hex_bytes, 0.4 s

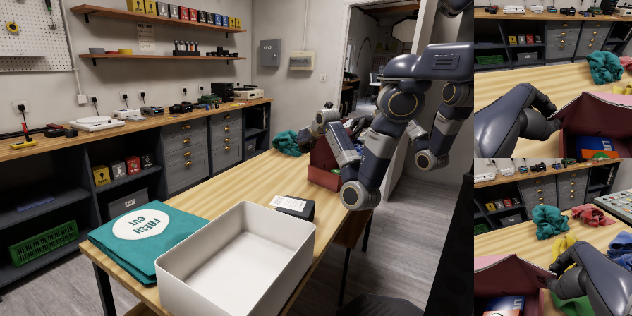R 579 346 1329, -59 77 -24, -27 8 96, 0, tips 14 40 124, 20 53 126, 4 54 124, -13 48 122, -28 50 110. L 326 346 1140, 40 78 48, 82 -7 -57, 0, tips 14 -41 124, 21 -55 125, 4 -53 124, -13 -50 121, -28 -52 109. Base. Camera 1336, 0 33 94, 100 1 0

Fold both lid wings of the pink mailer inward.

83D72D857683882AEFFFF8008008008008008008077F37F88008008008008008008428E284D9908964DCFFF80080080080880E801800800800800800800800800800800800800
